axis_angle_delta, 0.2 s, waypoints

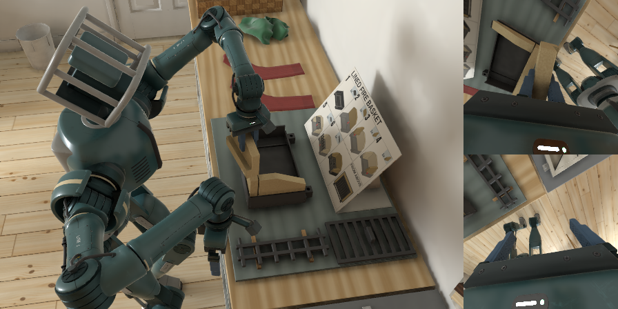R 373 -260 284, 0 -1 -100, 0 -100 1, 110. L 406 69 306, 0 -1 -100, -86 -51 0, 25. Base. Camera 482 -799 1225, -9 67 -74, 99 13 -1

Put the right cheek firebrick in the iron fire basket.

right position: 0.0 0.0 0.0
left position: 1.5 5.2 0.9; rotation: 0.03 0.03 1.00 13.8; gripper: 0.0
